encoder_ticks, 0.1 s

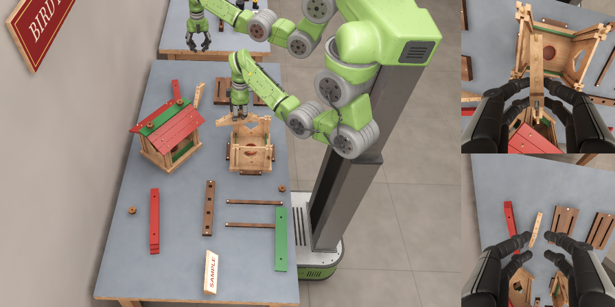R joints 30 14 65 26 132 131 -88, 529 -457 247, 0 0 -100, -99 -17 0, 19, tips 18 -18 147, 18 18 146, -18 18 146, -18 -18 146. L joints -47 -29 86 48 47 -132 15, 348 -80 204, 1 1 -100, -18 98 1, 14, tips 19 13 146, 18 -17 146, -18 -16 146, -18 14 146. Torso joints 835. Base. Camera 365 954 1254, 1 -62 -78, -100 -2 1
2391,2202,2788,2339,3555,3541,1052,19,18,-18,147,18,18,146,-18,18,146,-18,-18,146,1516,1715,3029,2592,2585,547,2217,14,19,13,146,18,-17,146,-18,-16,146,-18,14,146,835,0,0,2048

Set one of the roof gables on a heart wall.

2391,2202,2785,2341,3557,3538,1054,20,18,-18,147,18,18,146,-18,19,146,-18,-19,146,1431,1731,3029,2582,2600,537,2232,0,18,-6,138,18,8,134,-18,10,134,-18,-10,134,837,0,0,2048
